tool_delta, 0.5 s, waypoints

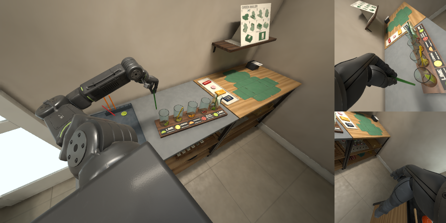R 508 276 -160, 0 100 0, 76 0 64, 81, tips 13 -10 103, 18 89 104, 3 90 105, -11 90 102, -24 88 86. L -78 395 509, -5 100 8, -68 3 -74, 0, tips 12 -31 105, 20 -43 106, 5 -41 106, -8 -35 51, -18 -34 46. Base. Head 50 48. Camera 1586, 0 74 67, 100 0 0

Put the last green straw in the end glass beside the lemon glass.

R500501500 L553466498502500526500t501492498i499501499m500502499r500500500l501500501 B500500500
